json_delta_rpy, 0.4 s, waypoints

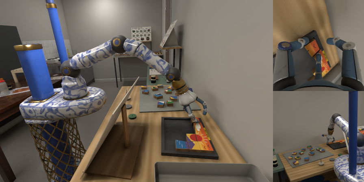R 770 -148 46, 50 -16 -85, 44 -80 41, 59, tips 0 -38 146, 29 17 145, -35 21 146. Base. Camera 530 -818 448, -10 93 -35, 99 8 -6

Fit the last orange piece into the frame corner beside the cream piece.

{"arm": {"position": {"x": -0.2, "y": 0.3, "z": 4.2}, "rotation": {"roll": 0.0, "pitch": 0.1, "yaw": 0.0}, "grip": 0.50, "thumb": {"thumb_x": 0.0, "thumb_y": -7.4, "thumb_z": 1.0}, "index": {"index_x": 5.0, "index_y": 2.5, "index_z": 1.2}, "middle": {"middle_x": -2.7, "middle_y": 1.0, "middle_z": 0.0}}, "base": {"forward": 0.0, "left": -0.1, "turn_left": 0.0}}
